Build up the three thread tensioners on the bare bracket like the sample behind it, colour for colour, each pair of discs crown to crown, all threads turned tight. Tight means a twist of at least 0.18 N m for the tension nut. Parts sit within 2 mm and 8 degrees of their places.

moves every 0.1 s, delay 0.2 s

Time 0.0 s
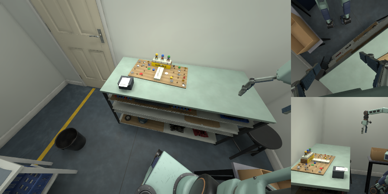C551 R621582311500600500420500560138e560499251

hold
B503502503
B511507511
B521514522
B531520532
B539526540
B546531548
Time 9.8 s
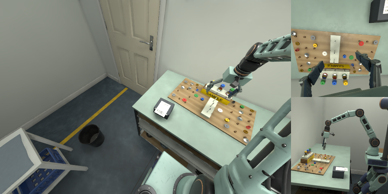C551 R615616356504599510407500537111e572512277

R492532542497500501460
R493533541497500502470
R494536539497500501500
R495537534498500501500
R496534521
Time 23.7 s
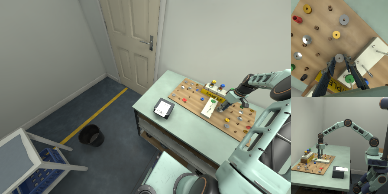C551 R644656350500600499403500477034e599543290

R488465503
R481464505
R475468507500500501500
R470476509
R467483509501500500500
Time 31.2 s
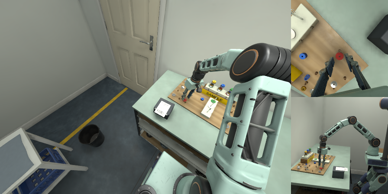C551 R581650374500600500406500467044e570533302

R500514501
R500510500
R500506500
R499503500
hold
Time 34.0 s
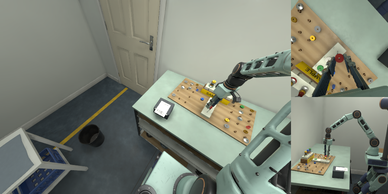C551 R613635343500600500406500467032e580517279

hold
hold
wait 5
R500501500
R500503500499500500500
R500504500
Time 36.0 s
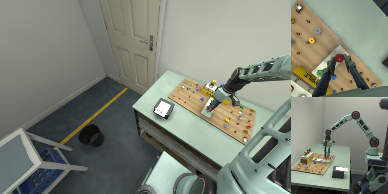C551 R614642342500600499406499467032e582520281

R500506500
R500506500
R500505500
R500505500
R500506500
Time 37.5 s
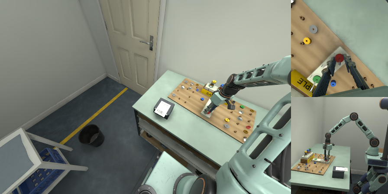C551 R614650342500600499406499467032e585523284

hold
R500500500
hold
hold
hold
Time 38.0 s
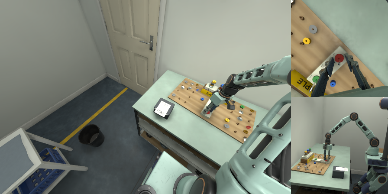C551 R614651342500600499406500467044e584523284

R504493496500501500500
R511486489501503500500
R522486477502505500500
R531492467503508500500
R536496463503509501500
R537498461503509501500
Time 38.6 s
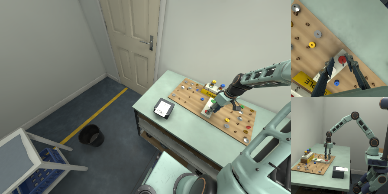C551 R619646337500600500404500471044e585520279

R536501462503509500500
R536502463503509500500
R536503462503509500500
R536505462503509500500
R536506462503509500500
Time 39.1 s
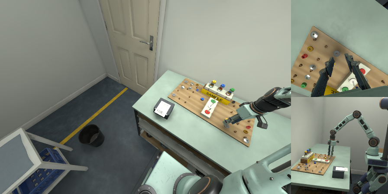C551 R639646316500600506401500488044e593518266

R534507465503509500500
R527508471502507500500
R519509479502505500500
R510507490
R503505497
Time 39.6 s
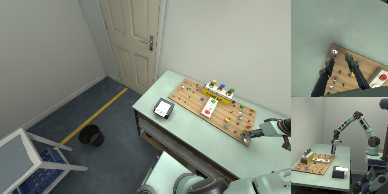C551 R657649297500599512400499504044e602521255

hold
hold
hold
hold
hold
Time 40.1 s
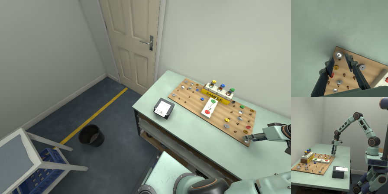C551 R660651295501599513400500506044e605522253

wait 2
R500506501499500500500
R500511502498500500500
R500511502
R500508500
R500505499
hold
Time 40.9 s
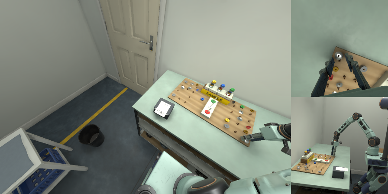C551 R660655295500599512400500506044e606524255

R500501500
R500500500500500500481
hold
hold
hold
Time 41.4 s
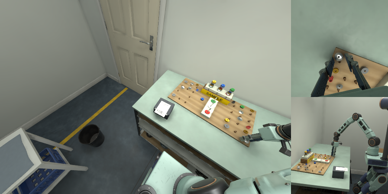C551 R660656295501599512400500506042e606525256

hold
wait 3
R499491504
R497482510499500500500
R493477523498500500500
R489478535496500501500
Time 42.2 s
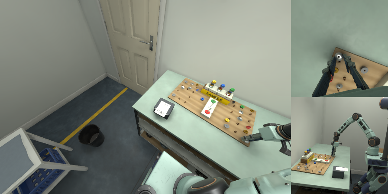C551 R659655296500599512400500506031e606524256

R487480543496500501500
R486483544496500501500
R486486544496500500500
R486488545496500500500
R486489545496500500500
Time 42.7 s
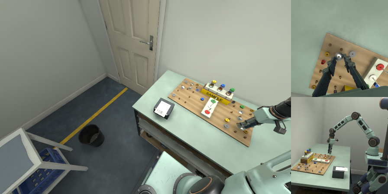C551 R654643314500600505400499507030e599522267

R486490544497500500500
R486491545497500500500
R486492545496500501500
R486494545496500501500
R485495546497500500500
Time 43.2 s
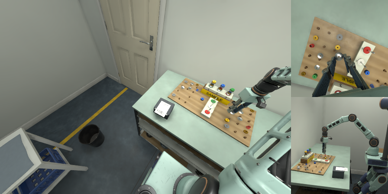C551 R646637339500600498400500507030e594529282

R485497545497500500500
R487499542497499500500
R490504533498499500500
R493508523498500500500
R497507511
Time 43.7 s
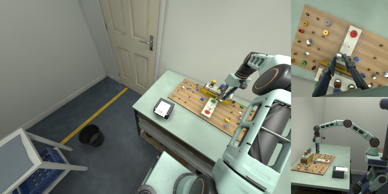C551 R638634363499599490400500507030e592546299

R500504503
hold
hold
hold
R500500500
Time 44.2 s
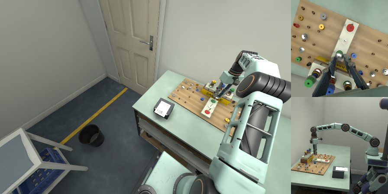C551 R636637369499599488400500507030e591554304

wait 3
R500501500
R500502500499500500500
R500504500
R500505500
R500505500500501500500
R500505500
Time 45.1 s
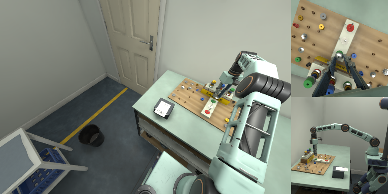C551 R636638369499599487400500507030e591556305

R500506500
R500506500
R500506500
R500506500
R500506500
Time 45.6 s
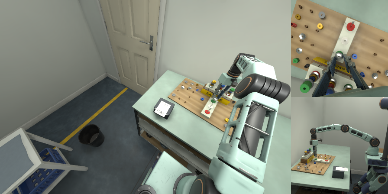C551 R636641369499599487400500507030e591557305

R500508500
R500506500
R500505500
R500505500
R500506500
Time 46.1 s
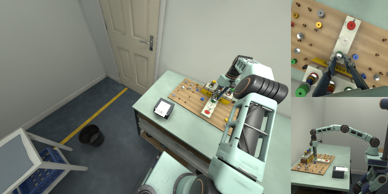C551 R636644369499599487400500507030e592558305

R500506500
R500505500
R500505500
R500506500
R500506500
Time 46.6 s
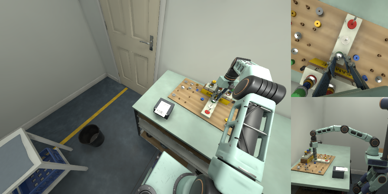C551 R636647369499599487400500507030e592559306

R500505500
R500503499
hold
hold
R500502500500500501510
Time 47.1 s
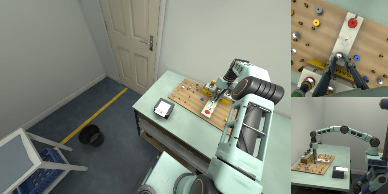C551 R636649370499599487400500507030e592560306

hold
hold
hold
hold
hold
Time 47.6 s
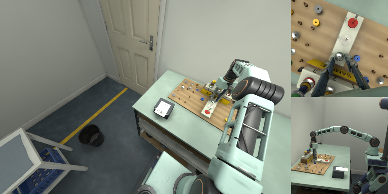C551 R636650370499599487400500507041e592560306

R500489500
R501476499
R507463497501501499500
R515461494502503499489
R529474487504507499500
R542492481506510498500
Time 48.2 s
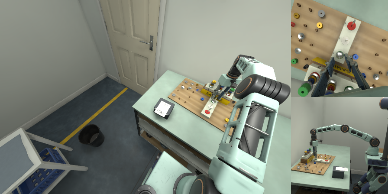C551 R637641369499599488400500508041e592556304

R549504479508511498500
R548509479508512498500
R548513479508512498500
R547517479508511497500
R546519480507510497500
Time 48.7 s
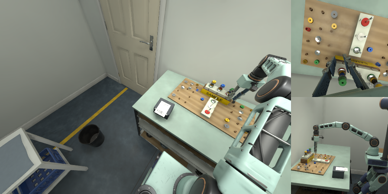C551 R659636360501600500403501526030e601552295

R543521481507510497500
R532522485505508498500
R520519490503505499500
R510512497502502499500
R503507500
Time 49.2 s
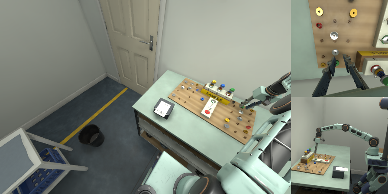C551 R682646349506599512410500544030e612559287

hold
hold
hold
hold
hold
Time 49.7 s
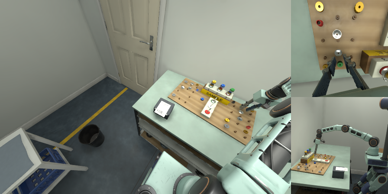C551 R685650349507599514411500545030e614561286

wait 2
R500507499499500500500
R500513499
R500514500
R500511500500501499500
R501509500
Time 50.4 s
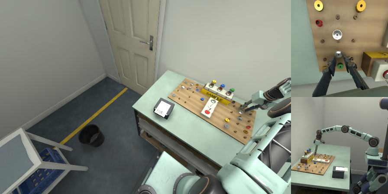C551 R684654348507599513411500545030e614563286

R500506500500501500500
R500505500502506499500
R500505499503513498500
R500505499503516498500
R501505499504516498500
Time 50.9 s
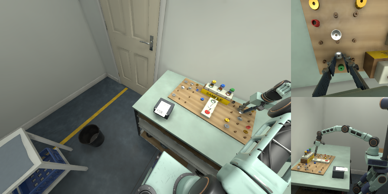C551 R685656348510598514414501551030e614562287

R501505499504516497500
R500504499503516497500
R499504498503516497500
R499504499503516496500
R499504499502516496500
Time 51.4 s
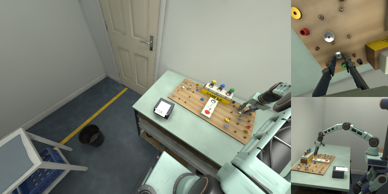C551 R685656348520596517433501575031e609553287

R499504499502515497500
R500504499501509498500
R500504500500503499496
hold
hold
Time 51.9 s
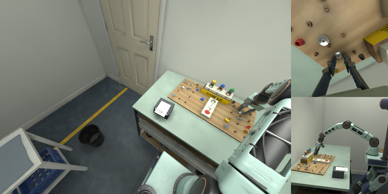C551 R685656347530594516452501588030e603548291

hold
hold
R500500500
R500496500
R500495500
hold
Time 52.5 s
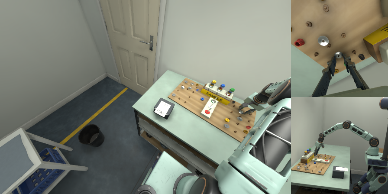C551 R685656347530594515452501588030e602548291

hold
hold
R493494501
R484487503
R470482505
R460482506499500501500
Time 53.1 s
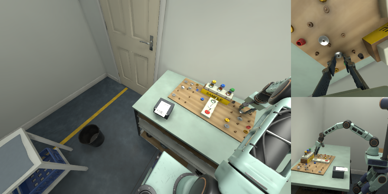C551 R683654347530594515452501588030e601546291

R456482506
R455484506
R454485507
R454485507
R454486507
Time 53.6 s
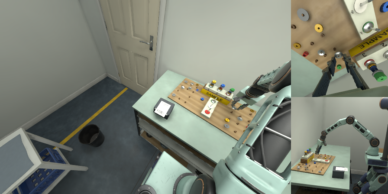C551 R663644350530594515452501588031e587531291

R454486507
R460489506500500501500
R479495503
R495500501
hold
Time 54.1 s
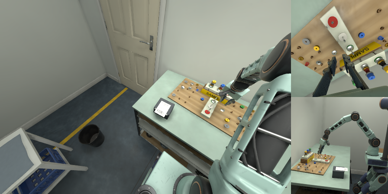C551 R638637353529594516452500588027e570520290

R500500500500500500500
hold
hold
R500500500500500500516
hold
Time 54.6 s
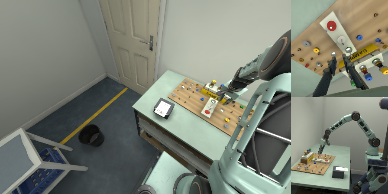C551 R637636354529594516452500588027e569520290

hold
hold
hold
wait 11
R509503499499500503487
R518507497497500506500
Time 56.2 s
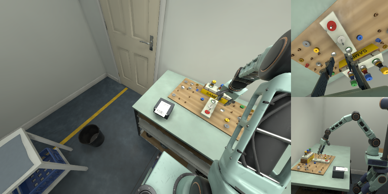C551 R637636354529594516452500588043e569520290

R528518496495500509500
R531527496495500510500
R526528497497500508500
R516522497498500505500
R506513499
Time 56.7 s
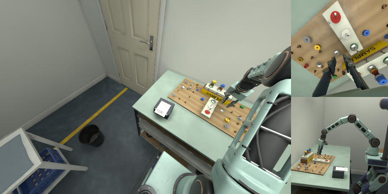C551 R647643352518598509452501588030e583530293

R502507500
hold
hold
R500500500
hold
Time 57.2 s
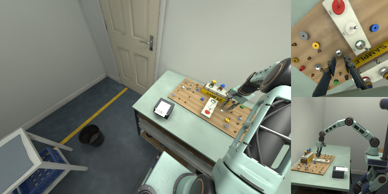C551 R652650352513599507452500588030e589537295

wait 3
R500507500
R500513500
R500514500
R500510500
R500508500
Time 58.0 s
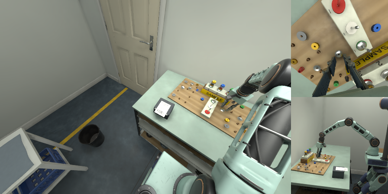C551 R652653352513599507452500588030e589538295

R500507500500499500500
R500504500501493498500
R500504500502486497500
R500504500502482496500
R499504500503481496500
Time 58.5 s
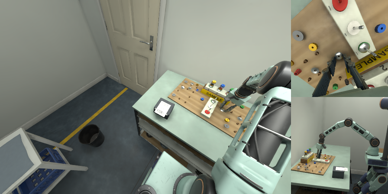C551 R652656352514599508448500586030e590539296

R499504499503482497500
R498504499503482497500
R499504499503481497500
R499504499503481498500
R499504498503482498500
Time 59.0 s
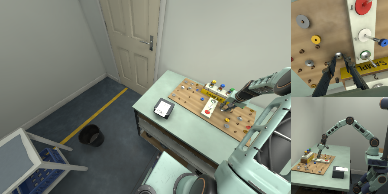C551 R651656352517597520423500564030e594534289

R498503497503484498500
R499503498502489499496
hold
hold
hold
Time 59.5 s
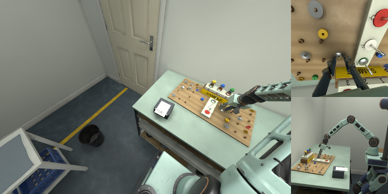C551 R651656352513594530408501538030e601533280

R499501499
R499497499
R500494499
hold
hold
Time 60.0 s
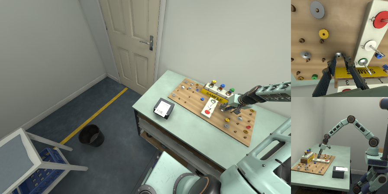C551 R651655352513594530407501538030e601533279

hold
R498490501500499500500
R494480501500498500500
R485470502500494500500
R476467504500490501500
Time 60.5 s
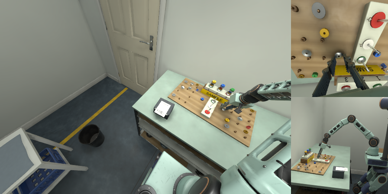C551 R650652352513594530407501537030e600531278

R470468505500487501500
R466474506500485501500
R465480506500484500500
R466486505500485500500
R473496504500488501500
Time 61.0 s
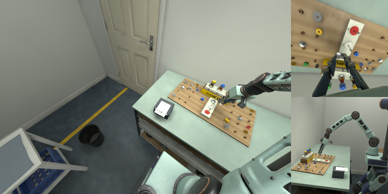C551 R635636354505594532401500515030e593521272

R483505503500492501500
R492508501
R498505501
hold
hold
